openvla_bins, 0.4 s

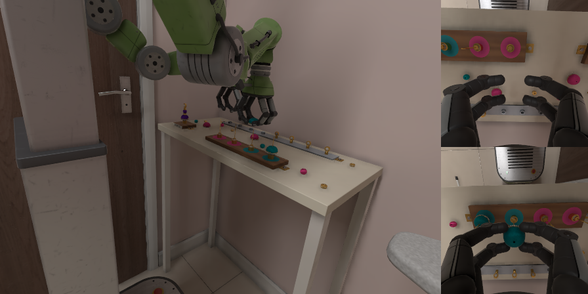R 104 -68 716, -7 94 33, -64 -29 71, 16, tips 19 -16 130, 18 15 131, -18 14 130, -18 -15 131. L 41 -134 872, -7 94 32, -64 -29 71, 28, tips 18 22 130, 18 -22 130, -18 -22 131, -18 22 130. Base. Camera 257, 7 -94 -32

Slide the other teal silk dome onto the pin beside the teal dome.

128 130 128 128 128 128 1 128 128 128 128 128 128 128 128 128 128 128 128 128 128 128 128 128 128 58 128 128 128 128 128 128 128 128 128 128 128 128 128 128 128
